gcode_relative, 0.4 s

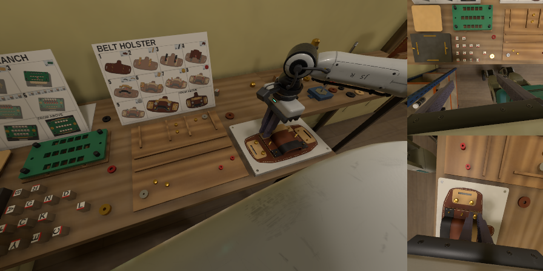R 359 -385 47, 0 0 -100, 99 -13 0, 13. L 300 309 314, 0 0 -100, 0 -100 0, 128. Base. Head -25 52. Camera 138 -32 474, 56 -26 -79, -43 -90 0

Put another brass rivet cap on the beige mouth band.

T1 G91 G1 X-0.3 Y-0.2 Z-2.4 A0.0 B0.0 C0.0 S22.6
